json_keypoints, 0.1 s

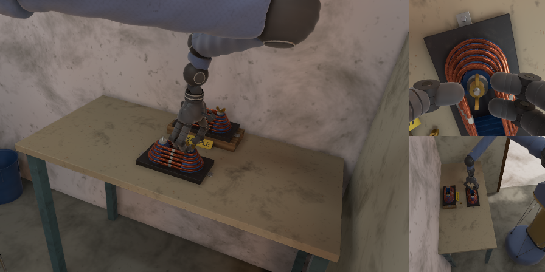R 514 -643 93, 1 0 -100, -80 61 0, 26, tips 0 -25 158, 15 23 160, -15 24 160. Base. Camera -435 -689 702, 86 0 -51, 5 -99 9
{"arm": {"points": [513.5, -642.7, 212.8, 532.6, -656.6, 92.9, 496.0, -628.7, 92.7], "thumb": [0.0, -24.9, 158.0], "index": [15.2, 23.3, 159.6], "middle": [-15.2, 24.0, 159.8]}, "base": [0.0, 0.0, 0.000]}

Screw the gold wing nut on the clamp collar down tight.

{"arm": {"points": [513.5, -642.8, 212.8, 529.9, -654.6, 92.9, 498.8, -630.9, 92.8], "thumb": [0.0, -18.9, 158.0], "index": [15.2, 19.3, 159.6], "middle": [-15.2, 19.0, 159.8]}}
